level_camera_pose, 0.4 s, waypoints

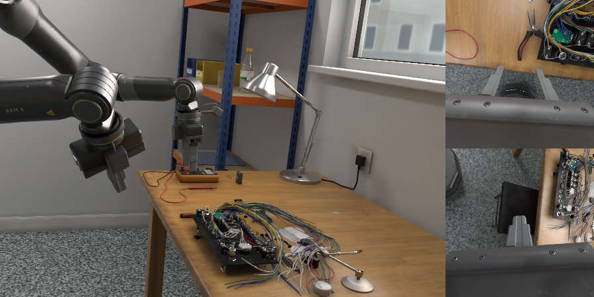R -164 260 808, 11 82 56, 78 -42 46, 0. L -61 328 1255, 10 99 4, 37 0 -93, 49. Camera 488, 2 21 98, 100 -10 0
R459565452511582556578458546000 L485582564510599504537500407049

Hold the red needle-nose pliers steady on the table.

R459585452511582556578458546000 L485602564
